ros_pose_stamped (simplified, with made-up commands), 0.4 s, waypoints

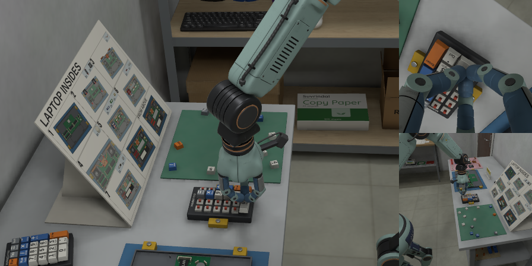R 443 240 58, -2 -19 -98, 3 98 -19, 1, tips 0 -8 147, 8 5 147, -7 4 148. Base. Camera 338 1250 960, 14 -80 -59, -99 -12 -8
pose: {position: {x: 0.4432, y: 0.2399, z: 0.0582}, orientation: {x: -0.014, y: -0.996, z: 0.093, w: 0.007}}
gripper: {position: 0.0009}
thumb: {thumb_x: 0.0000, thumb_y: -0.0078, thumb_z: 0.1470}
index: {index_x: 0.0078, index_y: 0.0047, index_z: 0.1473}
middle: {middle_x: -0.0073, middle_y: 0.0044, middle_z: 0.1476}
base: {forward: 0.0000, left: 0.0000, turn_left: 0.000}

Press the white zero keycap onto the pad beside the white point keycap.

pose: {position: {x: 0.4433, y: 0.2399, z: 0.0469}, orientation: {x: -0.014, y: -0.996, z: 0.086, w: 0.004}}
gripper: {position: 0.0000}
thumb: {thumb_x: 0.0000, thumb_y: -0.0022, thumb_z: 0.1457}
index: {index_x: 0.0024, index_y: 0.0015, index_z: 0.1448}
middle: {middle_x: -0.0010, middle_y: 0.0003, middle_z: 0.1452}
base: {forward: -0.0001, left: -0.0001, turn_left: 0.000}
